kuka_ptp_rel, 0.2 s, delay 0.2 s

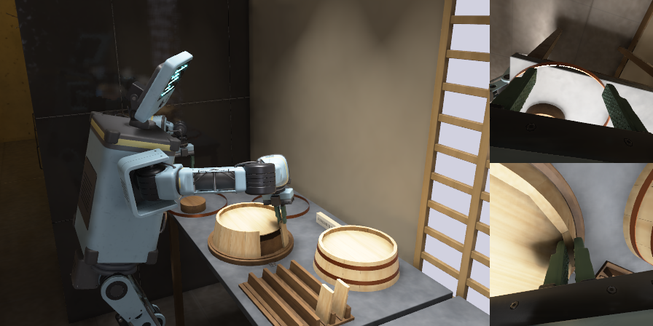R joints 112 38 -108 98 84 -79 16, 517 -227 120, 12 -13 -98, 68 -71 17, 10. L joints 103 88 -94 108 -91 84 -68, 371 500 131, 0 -2 -100, 100 2 0, 88. Torso joints 484. Base. Camera -301 -1572 884, 42 85 -32, 89 -45 -1

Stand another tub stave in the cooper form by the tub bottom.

R: PTP_REL {A1 0.21, A2 0.03, A3 0.17, A4 0.04, A5 0.21, A6 -0.27, A7 -0.08}
R: GRIP(20.5)
